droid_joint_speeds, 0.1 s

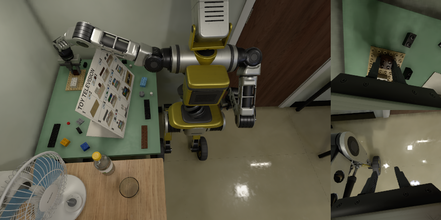R joints -50 0 12 118 10 -69 -21, 90 -281 521, 0 0 -100, 18 -98 0, 48. L joints -18 114 -45 66 -30 52 -51, 236 696 785, 1 0 -100, 2 -100 0, 30. Torso joints 305. Base. Camera -581 232 1677, 51 -6 -86, -6 -100 4

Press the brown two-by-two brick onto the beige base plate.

[0.00, 0.00, 0.00, 0.00, 0.00, 0.00, 0.00, 0.57, 0.00, 0.00, 0.00, 0.00, 0.00, 0.00, 0.00, 0.56, 0.000, 0.000, 0.000, 0.00]
